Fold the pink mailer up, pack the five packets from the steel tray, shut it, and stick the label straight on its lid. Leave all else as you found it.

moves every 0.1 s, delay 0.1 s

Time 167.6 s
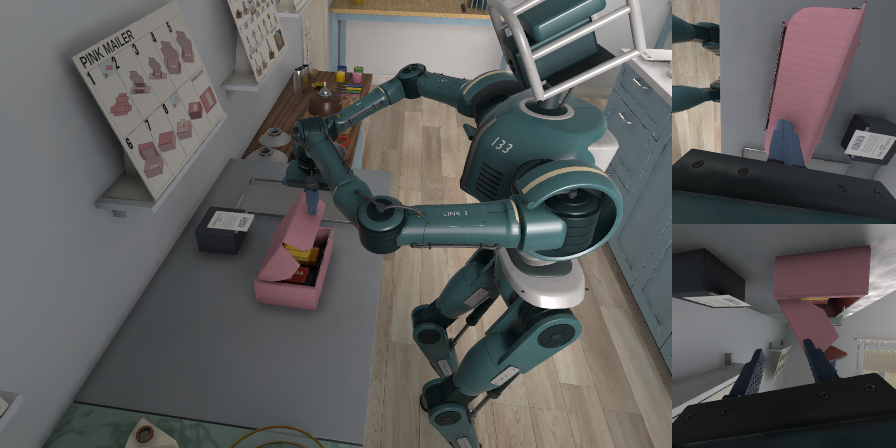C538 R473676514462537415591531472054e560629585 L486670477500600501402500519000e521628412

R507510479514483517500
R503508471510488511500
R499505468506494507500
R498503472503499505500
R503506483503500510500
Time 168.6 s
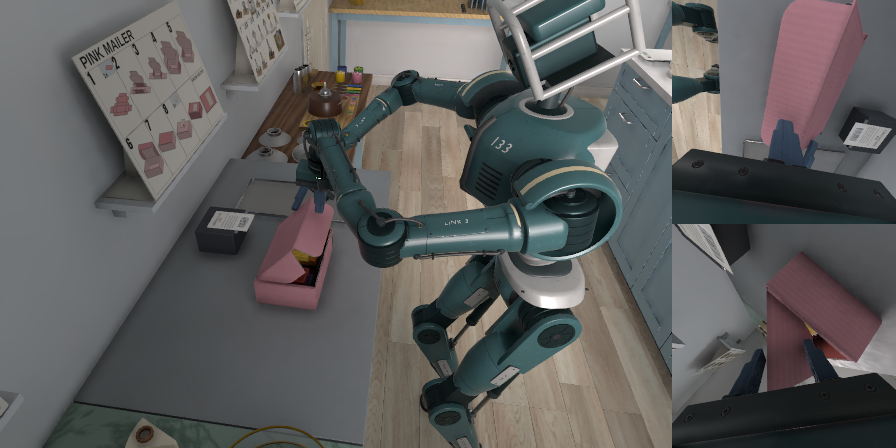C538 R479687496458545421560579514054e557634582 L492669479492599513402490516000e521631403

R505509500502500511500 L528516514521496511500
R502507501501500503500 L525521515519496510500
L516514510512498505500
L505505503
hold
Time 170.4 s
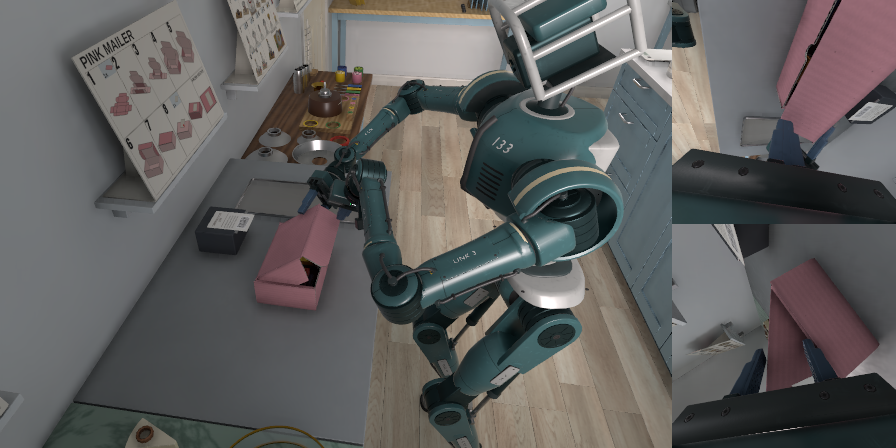C538 R481689496450539423543589517052e562640583 L502681485473586544405468503000e528649389

L484515502
L484512501
L489507500
hold
hold
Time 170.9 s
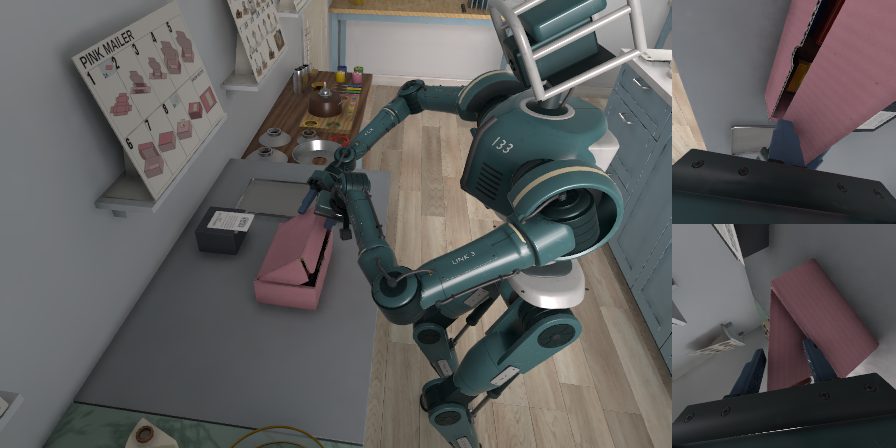C538 R481689496450539423543589517052e562640583 L494688487473586544405468504000e528651391

hold
R503510501501500498468 L499506499500501500500
R504514502 L499511498
R505516502 L500512498
R505515503500500498500 L501510498
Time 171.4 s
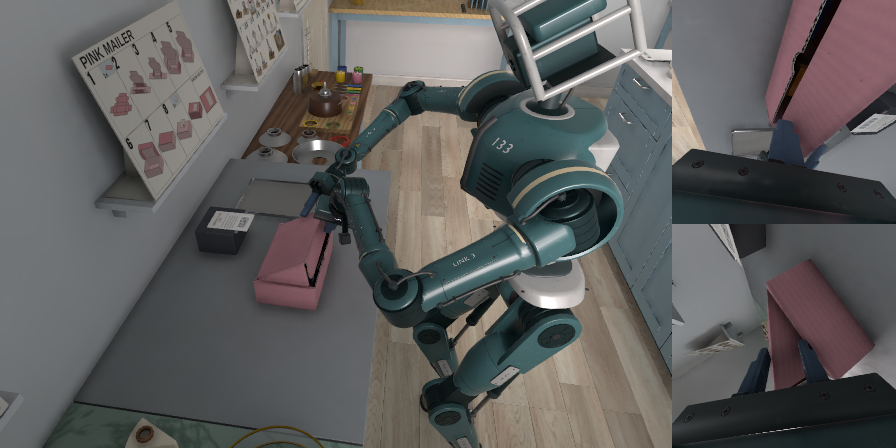C538 R482691496450539423543589517035e562641583 L495692486474586544405469504000e529652390

R504512502 L501509498
R503510502 L500508499
L500505499500500500500
L499503499
hold
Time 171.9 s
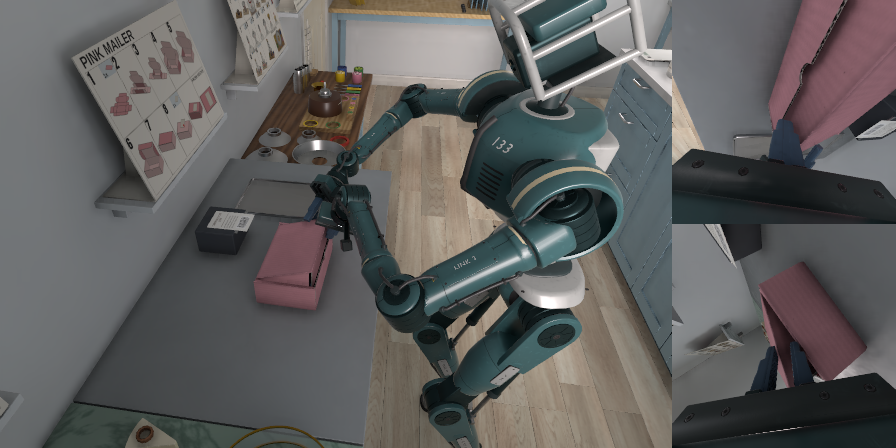C538 R483693496450538423543589516019e564644583 L496695485474586545405469505000e530654389

hold
L506493495496500499500
L512485490492501498500
L507481488488502496500
L500482488485502495500
L497482489485502495500
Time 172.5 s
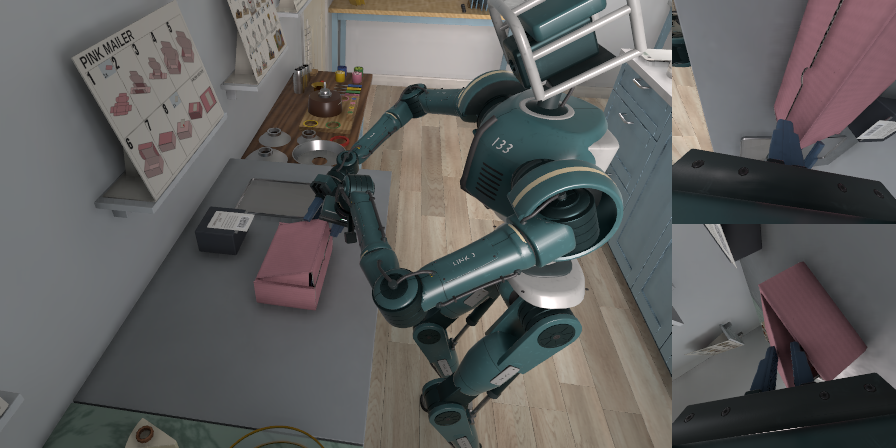C538 R483693496450538423543589516019e564644583 L499690481477591535404472509000e528650390

L496483489485502494500
L490485489486501495500
L483489489489501496500
L475496491494501498500
L469503494
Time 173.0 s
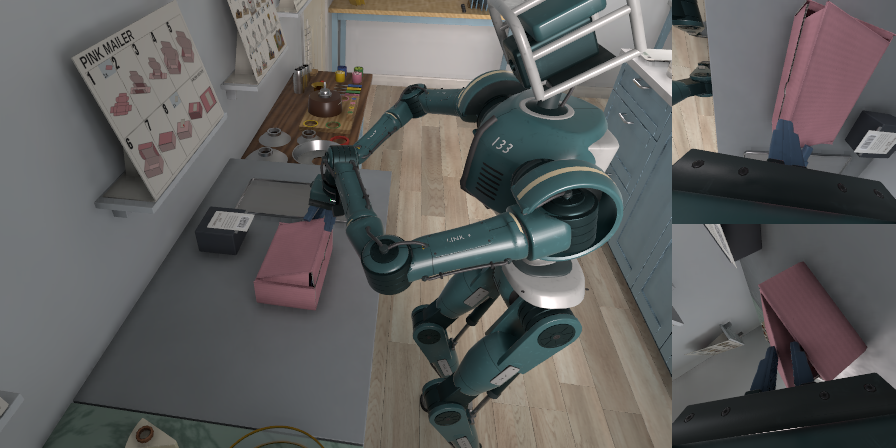C538 R483693496450538423543589516019e564644583 L494681475487598511403485518000e523638399

R502504500 L477512495
R503500503 L490518496500500500500
R512493517 L498514498
R519484532 L501507500
R516470537 L503512500e501502497
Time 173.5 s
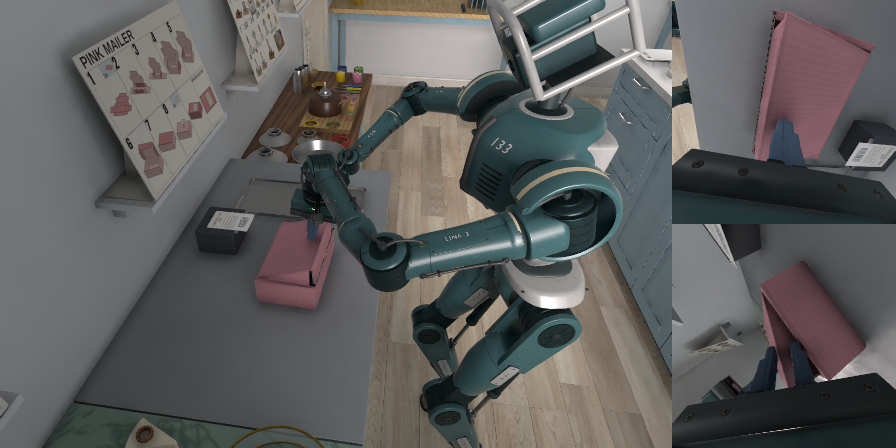C538 R485692499450540423544588517020e566641586 L485687473488599510403486519000e523639400

R508463533499500499500 L505521500
R499468524494504494500 L504521499
R493477515488509489500 L503518499
R492486507482514485500 L502516500
R493493503479517482500 L501514500
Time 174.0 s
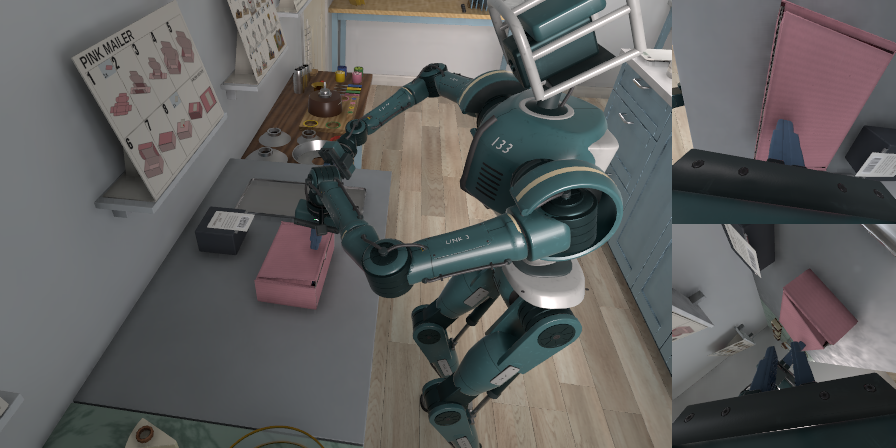C538 R488676515448537423552585506020e578631593 L487695473487599510403486519000e524642399

R493495501477518481500
R491495500477518481500 L500500500
R491496499478517480500 L500488500
R491496499478517481500 L500478500
R491497499478518481500 L500483499
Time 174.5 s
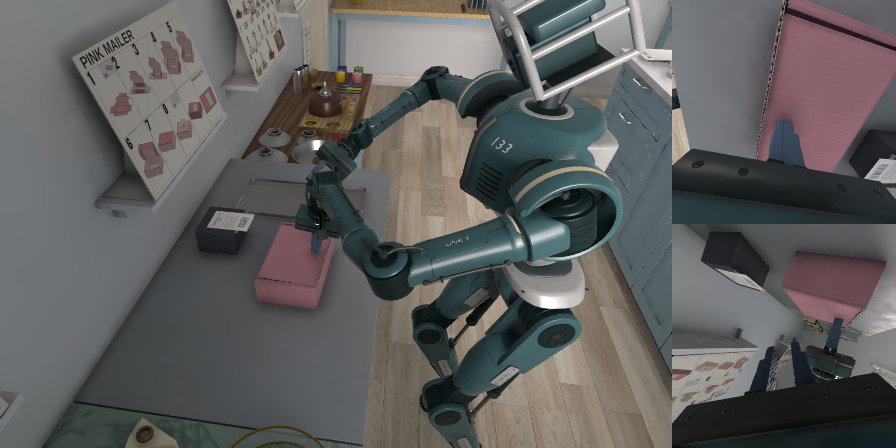C538 R484672515435526429571553454020e580633593 L487697473488599510403486519000e524643399

R490498500477518481500 L500494499
R490498499477518481500
R490500499478517480500
R489499499477516481500
R487500499476515482500
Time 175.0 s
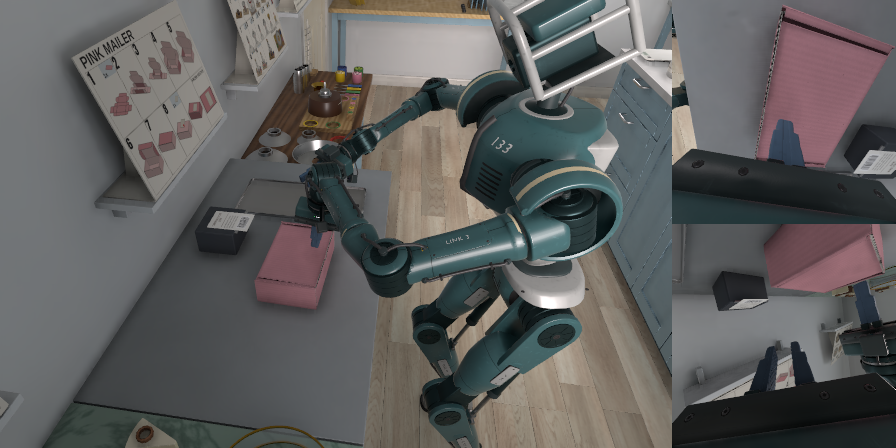C538 R479671515422524443559498419020e581642590 L487692472487599510403486518000e523641399

R484504498473511484500
R480507498471508486500
R479509498470506486500
R479510497469506486500
R480511497469506486500
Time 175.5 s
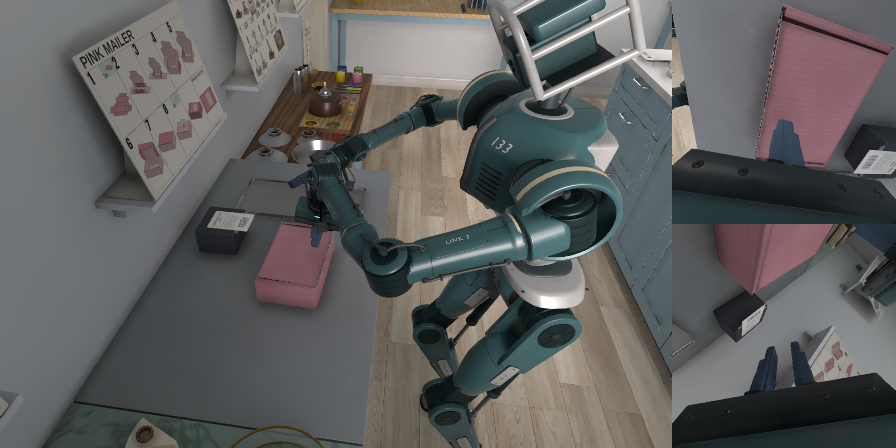C538 R469674514418520446533440427020e577653585 L487692472487599510403486519000e523641399

R480511497469506486500
R479511498469506486500
R479512498470507486500
R479511498470507486500
R482511497471506487500
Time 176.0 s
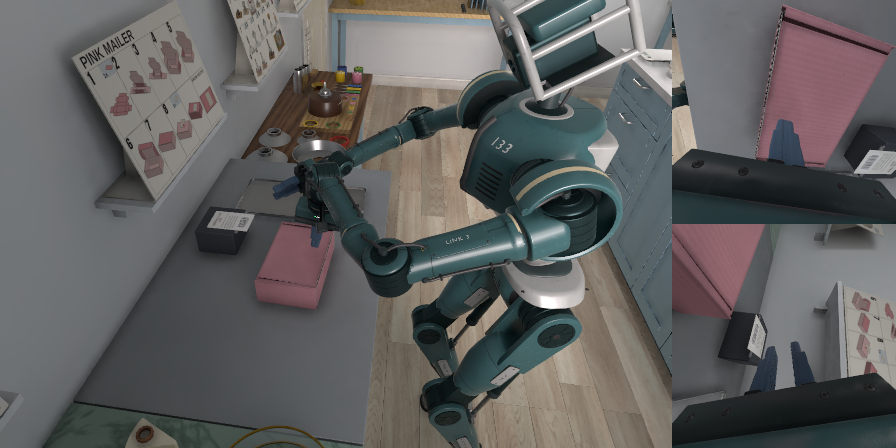C538 R458680513416510447506404474020e569660577 L487692472487599510403486519000e523641399

R489506499483504493500
R496503500495501498500
hold
hold
R496521496500500498506 L492490505498500498500
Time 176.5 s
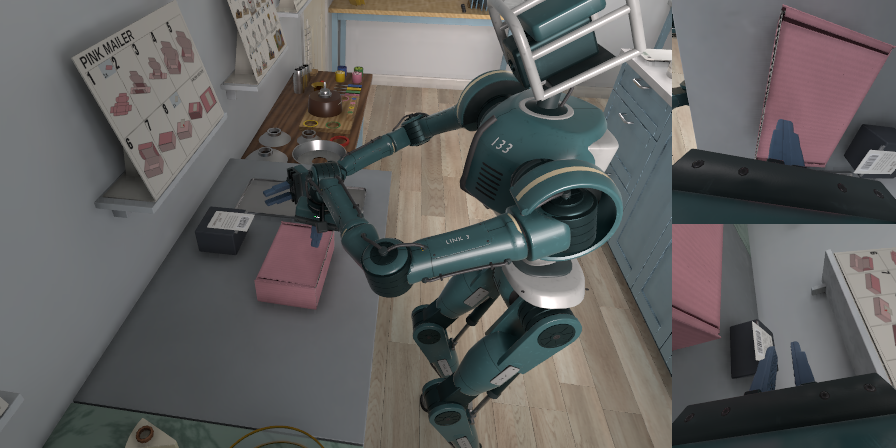C538 R452683512414505450493400502020e565662573 L487692472487599510403486519000e523641399

R490540493500500497500 L484479510497500497500
R484533490 L480475512497500496500
R481516489 L481476511497500496500
R480507488 L481475511497500496500
R481504489 L481475512497500497500
